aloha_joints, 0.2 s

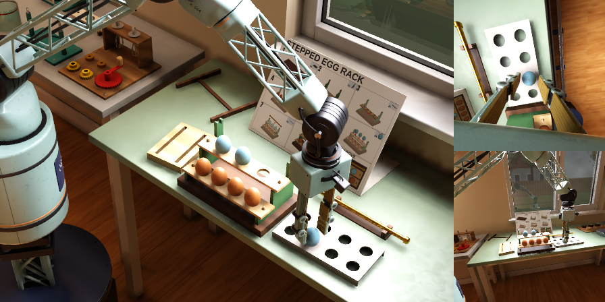R joints 34 49 85 0 46 36, 767 -492 69, 0 0 -100, -94 -34 0, 53. Torso joints 56. Base. Camera 321 -1685 1390, 14 75 -65, 98 -18 1
[0.590, 0.847, 1.488, 0.002, 0.810, 0.630, 0.30, 0.056, 0.000, 0.000, 0.000]

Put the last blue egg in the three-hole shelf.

[0.590, 0.860, 1.498, 0.001, 0.783, 0.631, 0.30, 0.056, 0.000, 0.000, 0.000]
